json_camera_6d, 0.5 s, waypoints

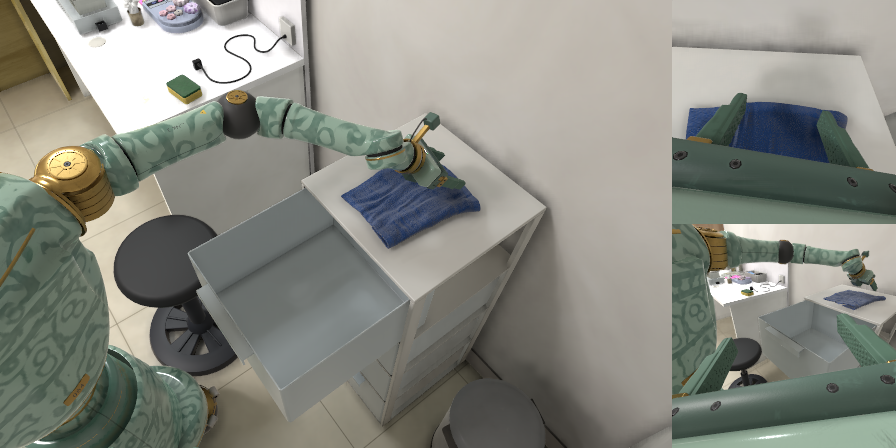R -230 296 629, 7 -75 66, 97 -9 -21, 110. L 245 -118 1090, 74 11 67, 38 75 -54, 79. Camera 1738, 0 -60 -80
{"right": {"position": [-0.230, 0.296, 0.629], "rotation": [-0.218, -0.656, -0.722, 0.973, -0.093, -0.210], "gripper": 0.110}, "left": {"position": [0.245, -0.118, 1.090], "rotation": [0.560, -0.655, -0.507, 0.381, 0.748, -0.544], "gripper": 0.079}}

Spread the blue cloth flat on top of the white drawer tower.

{"right": {"position": [-0.229, 0.297, 0.629], "rotation": [-0.218, -0.657, -0.722, 0.973, -0.093, -0.210], "gripper": 0.110}, "left": {"position": [0.212, -0.124, 1.091], "rotation": [0.612, -0.474, -0.633, 0.014, 0.807, -0.591], "gripper": 0.085}}
